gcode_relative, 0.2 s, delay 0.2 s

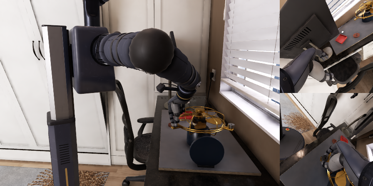R 333 -286 143, 0 -1 -100, 23 97 -1, 8, tips 14 31 124, 16 63 125, 6 44 64, -10 41 57, -22 41 52. L 410 321 326, 0 0 -100, -87 49 0, 56, tips 15 -11 125, 24 -82 125, 6 -82 125, -10 -40 66, -22 -39 59. Base. Camera -117 -932 454, 41 89 -23, 91 -42 -2

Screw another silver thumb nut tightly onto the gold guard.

T1 G91 G1 X0.0 Y-0.4 Z0.7 A-0.1 B0.0 C-7.0 S0.0
T1 M100 (ring) -0.9 2.5 -1.1
T2 G91 G1 X0.0 Y0.0 Z0.0 A0.0 B0.0 C0.0 S56.4
